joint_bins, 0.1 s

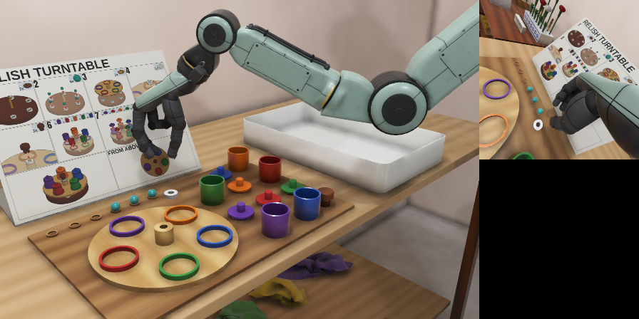R joints -37 38 79 -4 -81 5, 650 444 909, -1 -1 -100, 85 53 -1, 24, tips 20 35 149, 31 78 150, 8 78 150, -13 49 79. Torso joints 600. Base. Camera -83 938 1245, 66 -64 -38, -70 -71 -1

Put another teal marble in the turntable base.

124 135 109 128 139 127 52 128 128 128 128 128 128 128 128 128 128 128 128 128 128 128 128
